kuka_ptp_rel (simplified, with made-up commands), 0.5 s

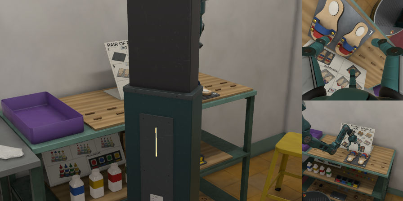R joints -29 41 102 -32 -112 -150, 527 182 163, 0 0 -100, -93 38 0, 125, tips 0 -73 153, 54 31 153, -68 39 152. Torso joints 585. Base. Camera -1228 -475 636, 86 40 -32, 42 -91 -1

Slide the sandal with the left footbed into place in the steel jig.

PTP_REL {A1 0.98, A2 0.32, A3 1.99, A4 1.33, A5 -0.93, A6 -3.39}
GRIP(125.6)
